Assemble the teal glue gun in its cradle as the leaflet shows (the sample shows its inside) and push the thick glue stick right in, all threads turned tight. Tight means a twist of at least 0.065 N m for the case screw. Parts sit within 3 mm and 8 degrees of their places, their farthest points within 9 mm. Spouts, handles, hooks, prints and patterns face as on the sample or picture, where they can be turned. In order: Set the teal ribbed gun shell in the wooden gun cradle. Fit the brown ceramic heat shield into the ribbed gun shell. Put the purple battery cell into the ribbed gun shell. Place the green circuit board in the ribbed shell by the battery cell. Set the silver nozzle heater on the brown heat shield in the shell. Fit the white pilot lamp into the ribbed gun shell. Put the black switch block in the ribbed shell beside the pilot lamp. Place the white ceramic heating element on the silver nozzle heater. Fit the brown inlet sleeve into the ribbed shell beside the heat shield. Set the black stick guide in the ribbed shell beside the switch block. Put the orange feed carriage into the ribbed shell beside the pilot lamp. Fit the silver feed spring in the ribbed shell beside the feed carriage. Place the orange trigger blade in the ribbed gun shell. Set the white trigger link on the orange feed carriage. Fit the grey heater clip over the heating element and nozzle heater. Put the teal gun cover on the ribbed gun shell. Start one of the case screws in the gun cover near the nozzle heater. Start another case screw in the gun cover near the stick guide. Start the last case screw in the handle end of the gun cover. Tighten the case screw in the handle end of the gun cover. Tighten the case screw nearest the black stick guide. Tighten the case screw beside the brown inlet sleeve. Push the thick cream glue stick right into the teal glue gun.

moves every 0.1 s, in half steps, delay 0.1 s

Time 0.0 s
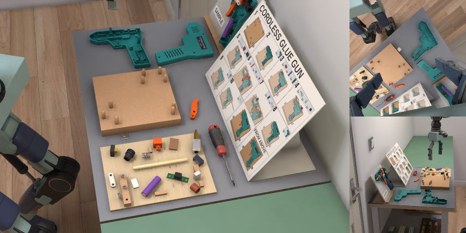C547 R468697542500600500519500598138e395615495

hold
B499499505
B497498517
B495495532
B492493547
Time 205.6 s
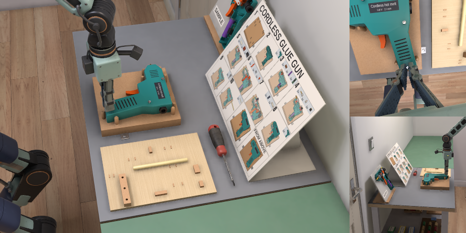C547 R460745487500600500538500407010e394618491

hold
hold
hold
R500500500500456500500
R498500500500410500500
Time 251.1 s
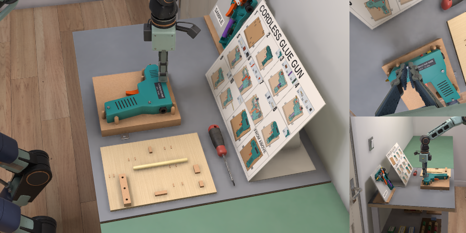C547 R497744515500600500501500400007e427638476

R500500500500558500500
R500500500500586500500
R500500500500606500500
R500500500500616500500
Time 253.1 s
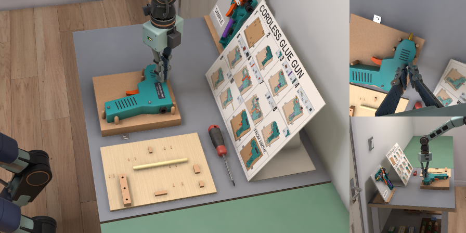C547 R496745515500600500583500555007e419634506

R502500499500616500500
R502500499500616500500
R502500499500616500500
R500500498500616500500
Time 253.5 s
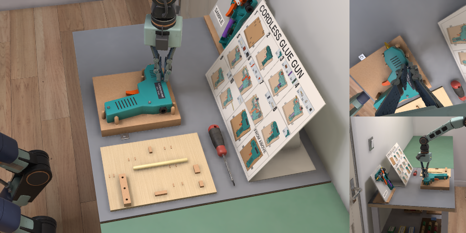C547 R496745515500600500596501472007e418636513

R500500498500614500500
R500500498498596500500
R500500500498574501500
R500500500500542500500
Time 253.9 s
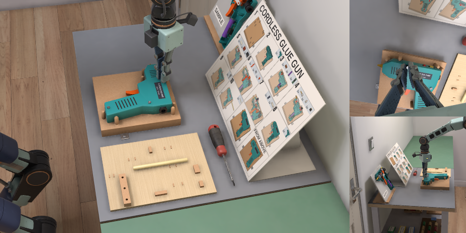C547 R496745515500600500553500415007e417638518

R500500500500514500500
hold
hold
R500500500500500500510
hold
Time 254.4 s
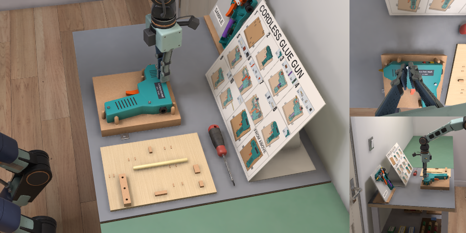C547 R496745515500600500547500412007e416638519

hold
R500500500
R500500500500494500500
R500500500500470500500
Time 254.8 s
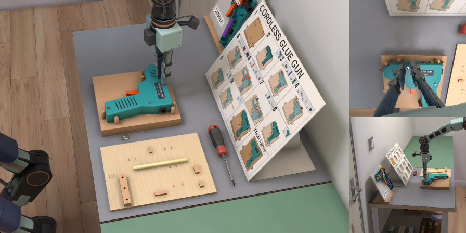C547 R497745515500600500548500412017e416638519

R499498498500442500500
R499498498500412500500
R500498500500392500500
R500498500500384500500
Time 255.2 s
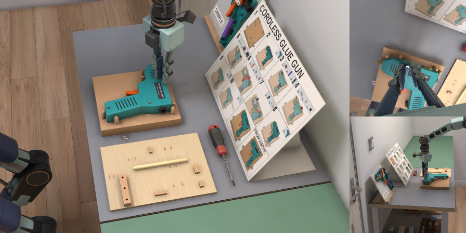C547 R496744515500600500585500447017e417636514

R500498500500384502500
R500500500500384502500
R500502500502382500500
R500500500502382500500
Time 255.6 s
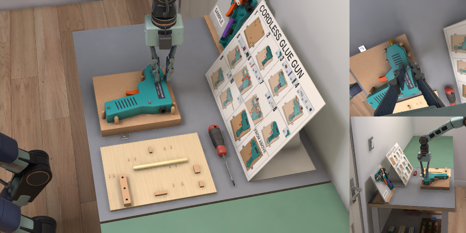C547 R496744515499600499595501532017e419635507

R500498500500384500500
R500500502500384500500
R500500500500384500500
R500500500500382500500
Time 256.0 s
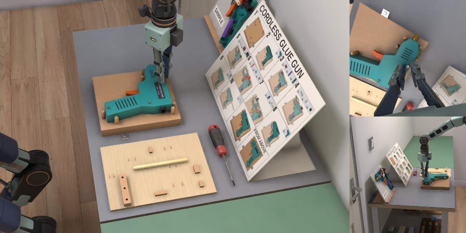C547 R496744515499600499535501594017e420634501

R500500500500384500500
R500500500501384502500
R500500498500382502500
R500502498500382500500
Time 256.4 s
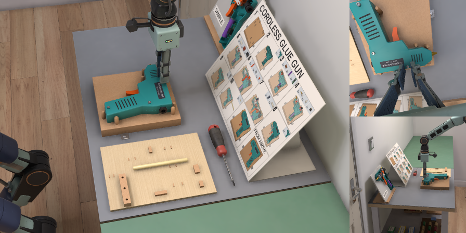C547 R496744515499600499450500587017e421634495

R500500500502384500500
R500500500500384500500
R500500500500382500500
R500502502500384500500
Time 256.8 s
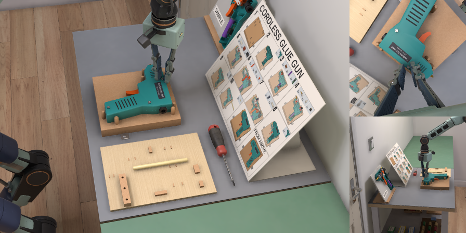C547 R496744515500600499401500516017e423634489

R500502500500384500500
R500502500500382500500
R500500500501382502500
R500500500501382502500
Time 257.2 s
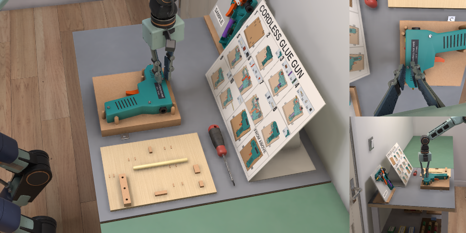C547 R496744515500600499426500433017e425636482

R500502500500388500500
R500500500500404498500
R500500500500426500500
R500500500500458500500
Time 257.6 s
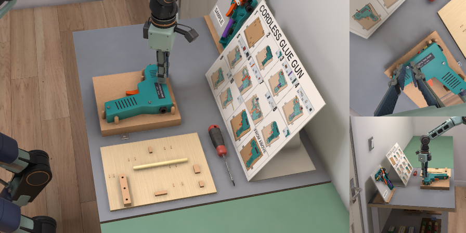C547 R496744515500600500494500400017e427638476

hold
hold
hold
R500502498
R500504498501500502483
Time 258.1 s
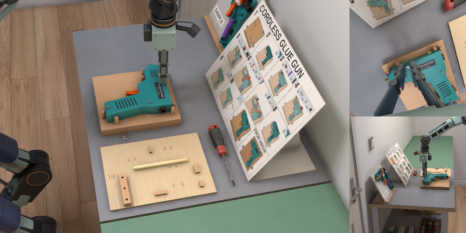C547 R496744515500600500506500400017e427638476

hold
R500502500500500500500
hold
hold
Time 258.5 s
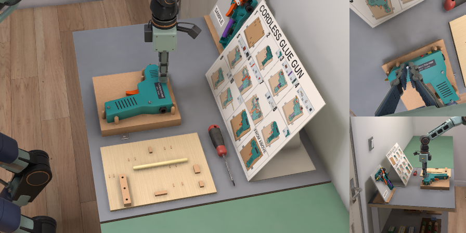C547 R496745515499600500506500400008e427638476

hold
R500500500500506500500
R500500500500530500500
R500500500500558500500
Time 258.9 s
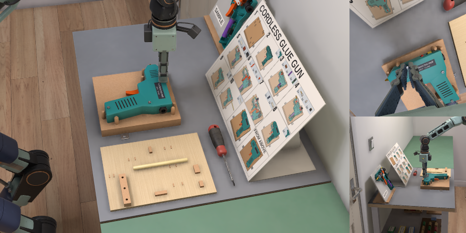C547 R496745515500600500501500400007e427638476

R500500500500586502500
R500500500500606502500
R500500500498614500500
R500500500498616501500
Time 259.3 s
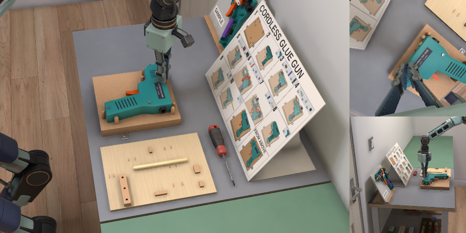C547 R496745515499600501437500422007e425636482

R500500500500618502500
R500500500500618500500
R500500500498618501500
R500500500500616502500
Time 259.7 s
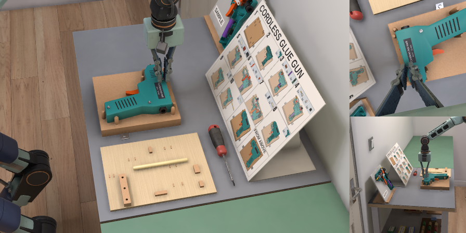C547 R496745515500600500400500499007e423634489

R500500500500618500500
R502500500500618500500
R502500500500618502500
R502500500500618500500
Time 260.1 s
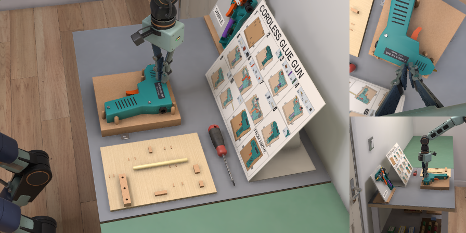C547 R496745515499600500436500577007e421634495

R502500500500618500500
R502500499500620500500
R502500499500620500500
R502500499500618500500
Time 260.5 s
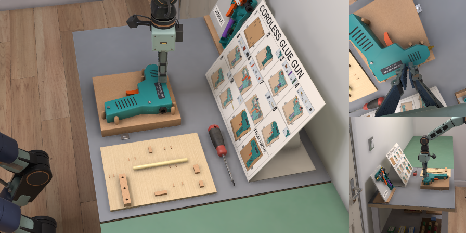C547 R496745515499600500519500598007e420634501

R502500499500618500500
R502500499500620500500
R502500499500620500500
R502500499500620500500
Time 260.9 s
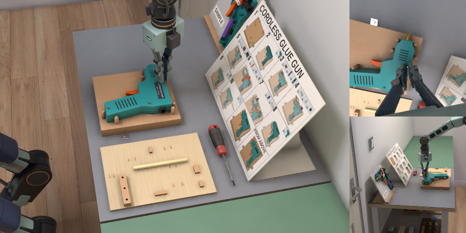C547 R496745515499600500588500548007e419635507

R500500498500620500500
R500500498500620500500
R500500498498620500500
R500502498500616502500
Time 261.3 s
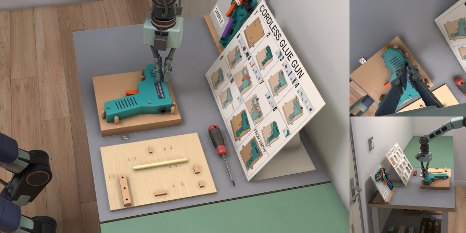C547 R496745515499600500592501462007e417636514

R500500498500598500500
R500500498500578500500
R500500498500544500500
R500500498500516500500
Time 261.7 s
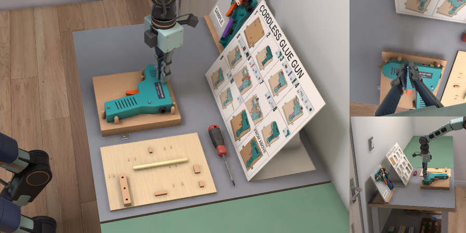C547 R496745515500600500550501413007e417638518

hold
hold
R500500498500500500510
R500500498500498500509
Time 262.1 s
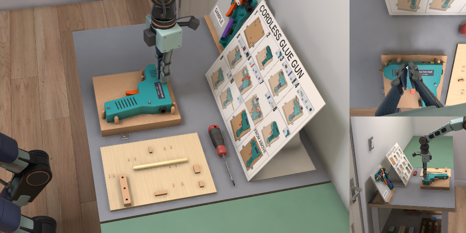C547 R496745515500600500547501412008e417638519

hold
hold
R500500502500496500500
R500500502500474500500
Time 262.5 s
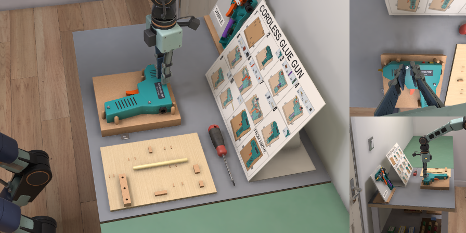C547 R497745515500600500548500412016e417638518

R500498502500446500500
R500498500500418500500
R500498500500402500500
R500500500500394500500
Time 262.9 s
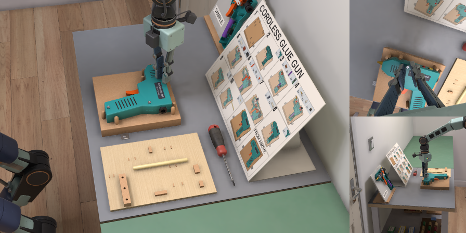C547 R496744515499600500583501444016e417636514

R500500500500392500500
R500500500500394500500
R500500500502394500500
R500500500502392500500
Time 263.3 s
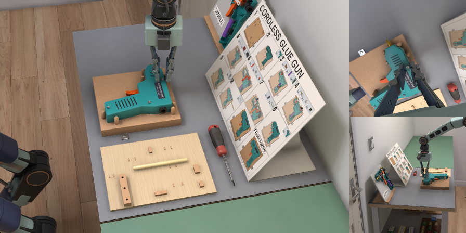C547 R496744515499600500598501521016e419635508

R500500498500396500500
R500502500500412500500
R500502500500432500500
R500500500500460500500
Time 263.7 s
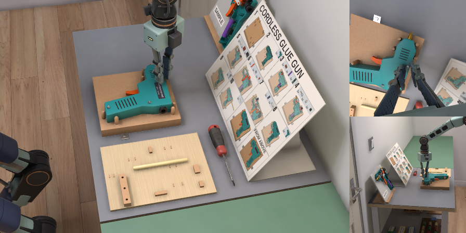C547 R496745515499600500560501580016e420634503

hold
hold
hold
R500502500
R500504500500500500484
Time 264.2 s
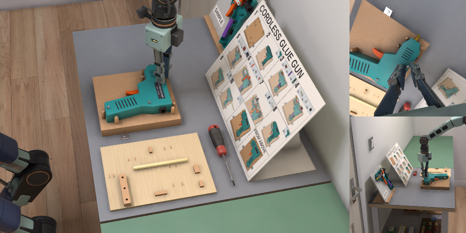C547 R496744515499600500550501587016e420634503

hold
hold
hold
hold
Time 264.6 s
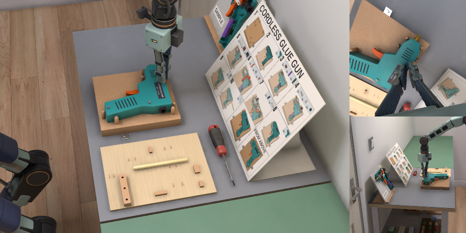C547 R496745515499600500550501587007e420634503

hold
R500500500500506500500
R500500500500528500500
R500500500500554500500
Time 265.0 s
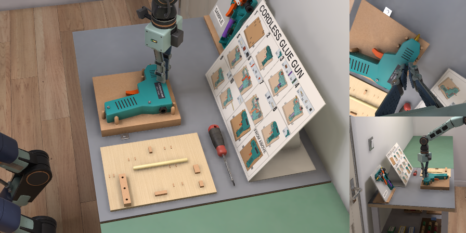C547 R496745515499600500554501584007e420634503

R500500500500580500500
R500500500500600500500
R500502502500608500500
R500502502498608500500
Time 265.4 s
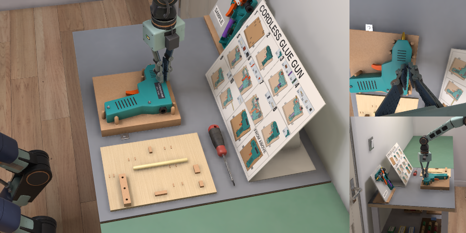C547 R496745515499600500593501536007e419635508

R500502502498608500500
R502502500500610500500
R502502500500610500500
R500502500498606500500
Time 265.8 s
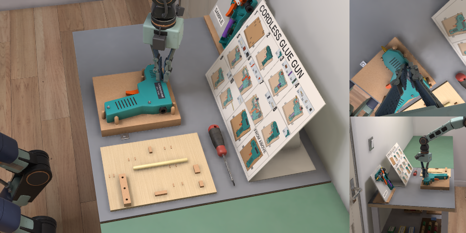C547 R496745515499600500590501457007e417637514

R500502500498590500500
R500502500500570500500
R500502500500540500500
R500502500500514500500
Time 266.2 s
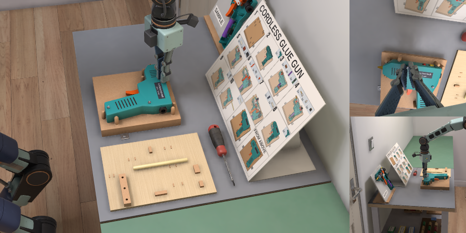C547 R496745515500600500550500413007e417638519

hold
hold
R500502500500500500510
hold
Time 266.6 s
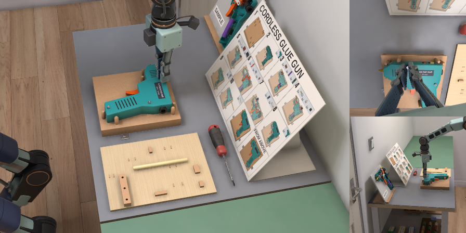C547 R496745515500600500547500412007e417638519

hold
hold
hold
hold
R500502500500454502500
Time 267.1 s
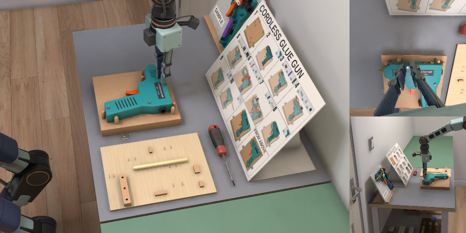C547 R496745515500600500547500412016e417638519

R498500500500410502500
R499502498500394500500
R498502500502400500500
R500502500502438500500
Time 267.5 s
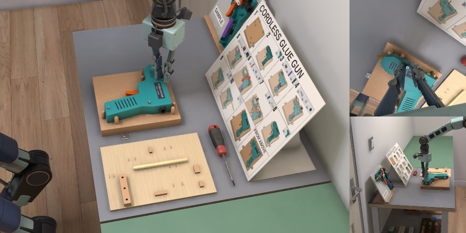C547 R496745515499600500594501465017e418636513

R502504500500478500483
hold
hold
R500502500
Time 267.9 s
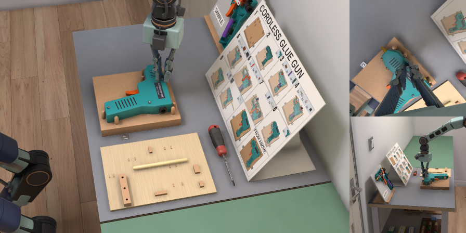C547 R496745515499600499597501474008e418636512

hold
hold
R500502500500508500500
R500502500500546500500
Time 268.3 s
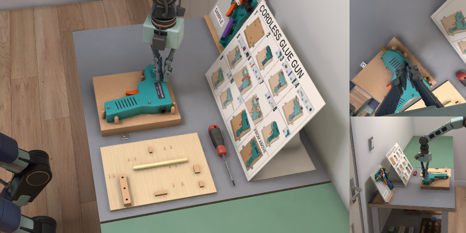C547 R496745515499600499596501472007e418636513

R500502500500586500500
R500502500500604500500
R500502500500602500500
R500502500498564500500
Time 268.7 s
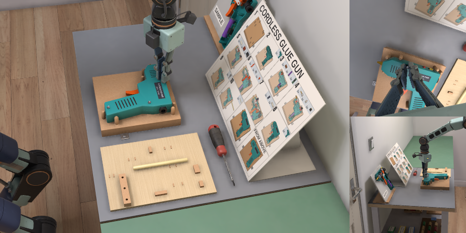C547 R496745515500600500557501418007e417638518

R498502500498524500510
R498502500500506500509
hold
hold
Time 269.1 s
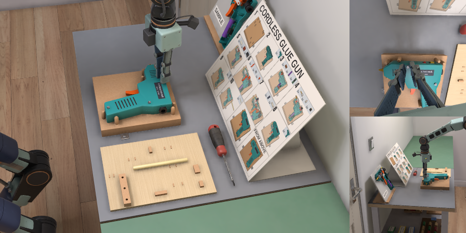C547 R496745515500600500548500412016e416638519

hold
hold
R500484498
R499466494500494502500
R496468474500468500500
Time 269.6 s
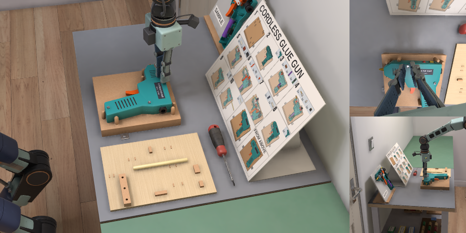C547 R496741515499600500549500413016e415637518

R490486448500438500503
R484492428500416500500
R482490420500404500500
R481490417500400500500
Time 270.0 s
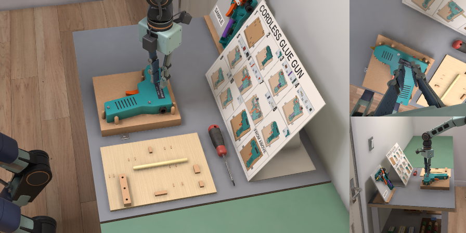C547 R493738501500600500589500454019e414631507

R481492417500400500500
R479496415500398502500
R481498415500398502500
R483500416500398500500
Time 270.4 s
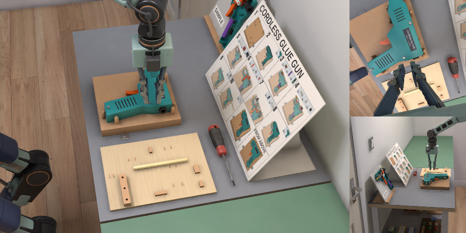C547 R489737482499600500596501529019e412627495

R481502417500398500500
R481506415500398500500
R481510417500400502500
R481510417500398502500
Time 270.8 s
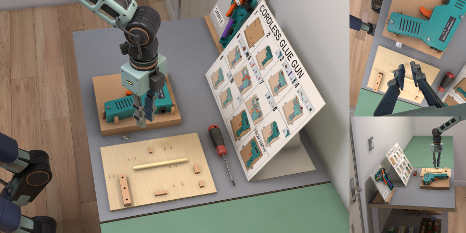C547 R484739464499600500550500587019e411625484

R482514420500400500500
R484536430500416500500
R486558445500434500500
R493558468500460500500
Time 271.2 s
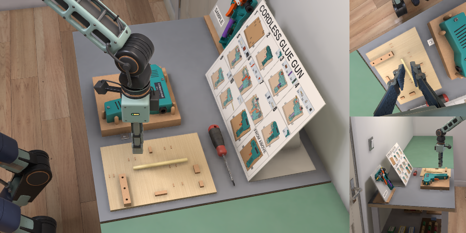C547 R481746449499600500488500599019e413627474

R498542483498480500500
R497522495498492500500
hold
R500500500500500500500
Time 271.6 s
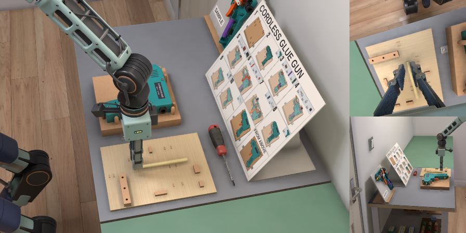C547 R480752447499600500479500598019e415629472

hold
R500502500
R500514500
R500526498
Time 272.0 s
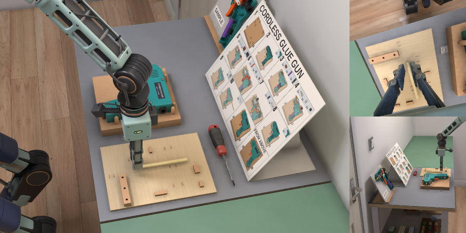C547 R480753447499600500479500598019e416629472

R500528498
R500522500500500498500
hold
R500504500500500500481
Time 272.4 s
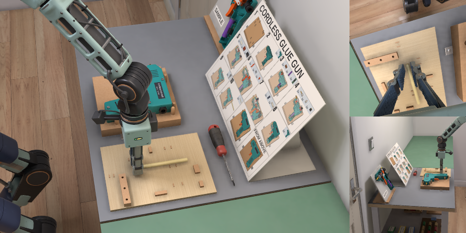C547 R480758447500600500479500598019e418631471

hold
hold
hold
hold
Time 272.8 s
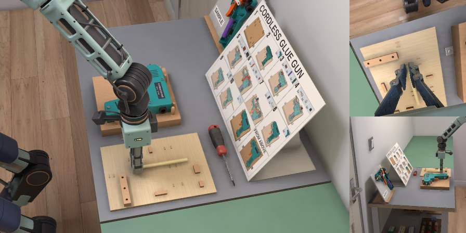C547 R480758447500600500479500598009e418631471

hold
hold
hold
R500488500
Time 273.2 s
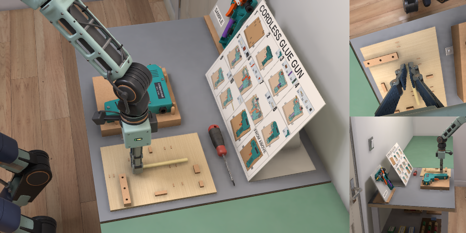C547 R480758447500600500479500598009e418631471

R500478500
R500470500
R500466500
R500460500
